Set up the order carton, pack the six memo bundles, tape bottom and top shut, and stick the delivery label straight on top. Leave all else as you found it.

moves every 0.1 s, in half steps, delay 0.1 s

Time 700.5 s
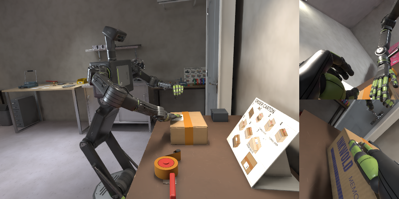C513 R528609528519594529550466580029t555604574i527643597m502653603r483645598l460624584e460536450 L544568570491557419506582557026t515474624i521433626m504433625r487432621l472430609e500554674

R492514511m506494505r499500499
Ri500501499m506494504
Rm507494504
R494512511
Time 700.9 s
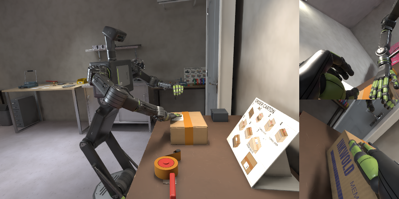C513 R529609529519594530550465579030t555604574i527643597m503653603r482644598l460624584e461537451 L544569570491557419506582557026t515474624i521433626m504433625r487432621l472430609e500554674

R496508518m507493506r500499501
R495508523i500499501m506495505
R495508523r501499502
R495508520i500498502
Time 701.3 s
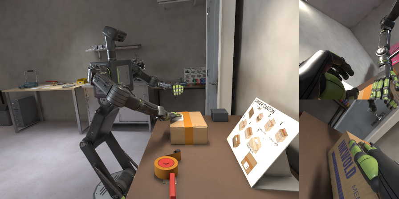C513 R529610532519594529550466580031t555604574i527645596m506654600r482645596l460624584e464536452 L544569570491557419506582557026t515474624i521433626m504433625r487432621l472430609e500554674

Rm502495505
Rm501495506
Ri501498502
Rm500495506
R494498503m500494507r501498503 L500482514t500512500i500488500m500487500r500488500l501489500
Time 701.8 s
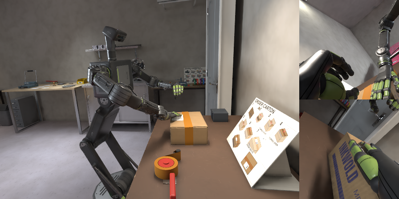C513 R529610534518594529550466580030t555604574i526644596m507654600r482646596l460624584e465536453 L544569570491557419506582557026t515474624i521433626m504433625r487432621l472430609e500554674

R494480499i501498503m499494508 L503454537t500524500i500476500m500481501r500481501l499478499
R495462489i501498503m500493508r501499501 L503436553t500531501i500467500m500466500r500468501l499471495
R495450477i500501500m500495506 L502430557t500527499i500475499m500471500r501475500l500478493
R494444459496498501500m499503497 L498444542t500518498r500483499l501487494
